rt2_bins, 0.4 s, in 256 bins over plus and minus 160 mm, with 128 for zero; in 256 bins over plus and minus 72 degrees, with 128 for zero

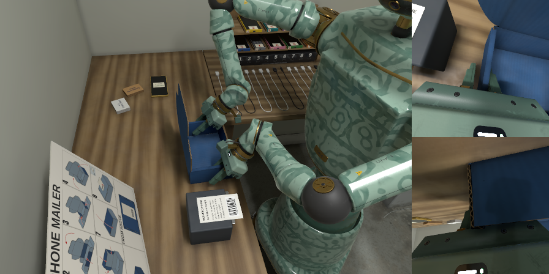R 459 -296 26, 66 -13 -74, 14 99 -4, 21. L 481 -74 26, 60 -8 -79, -17 -98 -3, 22. Base. Camera 717 423 766, -27 -65 -71, -93 36 3

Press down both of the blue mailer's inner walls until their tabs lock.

0 128 128 128 128 128 128 209 139 125 139 128 128 128 209 128 128 128
